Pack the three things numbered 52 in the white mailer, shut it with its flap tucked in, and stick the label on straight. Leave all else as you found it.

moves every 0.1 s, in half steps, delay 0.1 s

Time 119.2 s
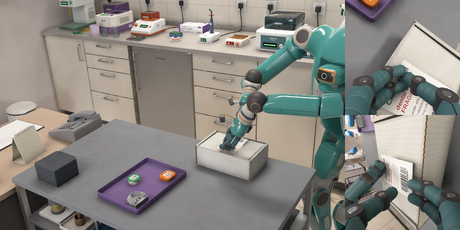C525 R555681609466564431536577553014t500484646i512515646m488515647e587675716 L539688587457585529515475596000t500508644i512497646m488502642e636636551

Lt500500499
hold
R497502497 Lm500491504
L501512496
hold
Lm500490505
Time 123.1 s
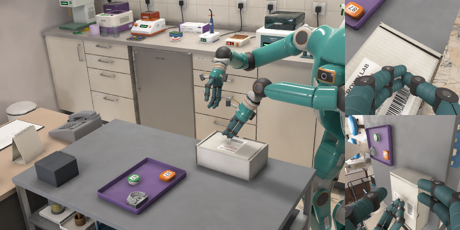C525 R528665645465564431536577553045t500468646i512530647m488530647e586657743 L541685602447584515518494598000t500507644i512498646m488496646e635632552

L495524491
hold
L497498499t500499500
L496486495t500499500
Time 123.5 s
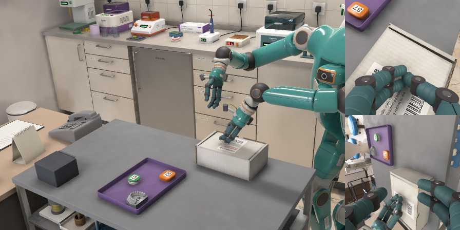C525 R528665645465564431536577553045t500468646i512530647m488530647e586657743 L540687600447583515518494598000t500507644i512498646m488498645e635633552

L486480482
L472484461m500501500
L472502459
L484520476
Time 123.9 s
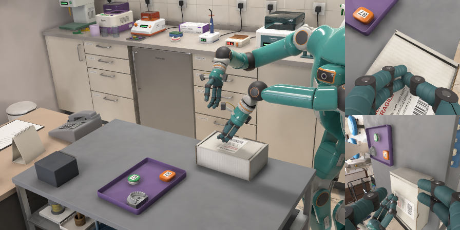C525 R528665645466564431536577553045t500468646i512530647m488530647e586657743 L537684595447584515518494598000t500507644i512498646m488497646e634632553

L493524492t500499500
L497514499
L504500499
L507486496
